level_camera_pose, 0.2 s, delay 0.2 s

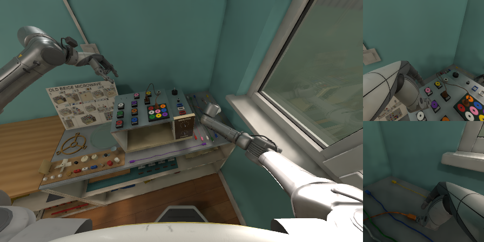R 221 670 681, -23 87 44, 89 0 46, 10, tips 15 32 135, 16 70 136, 7 47 80, -11 44 71. L -322 296 533, 49 87 0, 0 0 -100, 22, tips 14 -24 134, 16 -77 136, 7 -47 80, -11 -43 71. Base. Head 0 49. Camera 1483, 0 75 66, 100 0 0
R555667420477587544589500546010t500500500i500500500m500500500r500500500 L419574383549587500500500400022t500500500i500500500m500500500r500500500 B500500500 E500500

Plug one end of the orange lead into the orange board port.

R553672423477587544589500546010i500499500r500500499 Lt499501500i499500500m500500501 E499500
